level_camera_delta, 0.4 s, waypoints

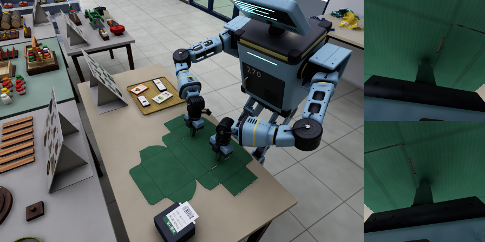R 54 872 838, -6 100 -6, 60 -1 -80, 0. L 176 872 669, -7 100 -6, 61 0 -79, 0. Base. Camera 888, 0 68 74, 100 1 0

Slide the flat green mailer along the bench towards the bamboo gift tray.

R481486508500499500500 L491484505500500500500
